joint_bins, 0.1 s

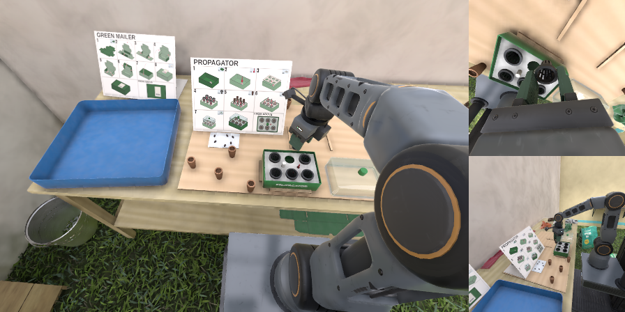R joints 2 -4 121 4 60 -46, 403 -2 110, 7 5 -100, 67 -74 1, 35. Torso joints 218. Base. Camera 13 171 553, 59 3 -81, 6 -100 0

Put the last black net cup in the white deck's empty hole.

125 123 134 127 127 134 91 128 128 128 128
